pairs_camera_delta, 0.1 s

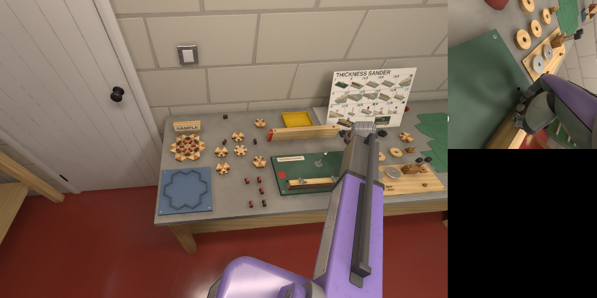R 546 116 896, -34 84 42, 92 21 33, 11, tips 15 26 122, 15 69 123, 7 35 85, -8 30 76, -18 31 68. Base. Camera 831, 0 -60 -80

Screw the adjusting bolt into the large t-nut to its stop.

position x=+1 y=+1 z=+0 rotation rx=-0.3 ry=-1.6 rz=+1.6 grip=-2 thumb thumb_x=+0 thumb_y=+3 thumb_z=+0 index index_x=+0 index_y=-2 index_z=+0 middle middle_x=+0 middle_y=+2 middle_z=+2 ring ring_x=-1 ring_y=+1 ring_z=+2 little little_x=+0 little_y=+1 little_z=+4 | base forward=+0 left=+0 turn_left=+0.0
